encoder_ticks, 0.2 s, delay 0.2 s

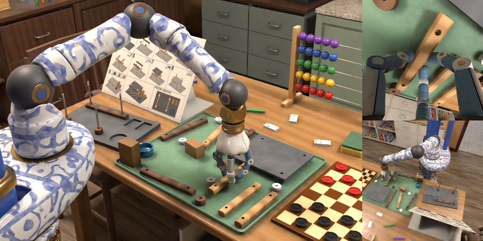R joints 23 70 -60 95 70 60 2, 290 -443 37, 0 0 -100, -33 -94 0, 22, tips 0 -24 147, 15 9 145, -13 9 145. Torso joints 532. Base. Camera -786 -801 840, 79 37 -48, 41 -91 -4
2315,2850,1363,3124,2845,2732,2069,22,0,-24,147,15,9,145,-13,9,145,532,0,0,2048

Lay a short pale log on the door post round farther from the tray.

2194,2771,1316,3242,2819,2741,2082,7,0,-17,144,15,5,145,-13,2,143,532,0,0,2048
